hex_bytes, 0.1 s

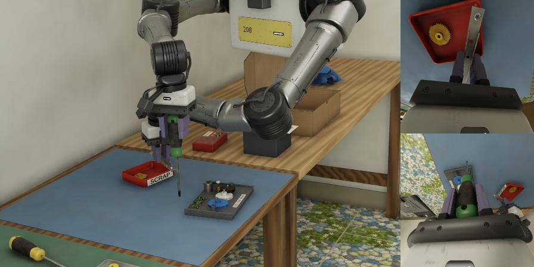R -82 473 1457, 2 100 4, -93 0 38, 33. L -142 639 1748, -6 99 13, 91 0 43, 15. Base. Camera 707, -2 31 95, 100 5 0

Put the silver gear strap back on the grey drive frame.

800800800800800800FFF7048677D17DD7F88D6E33800800800
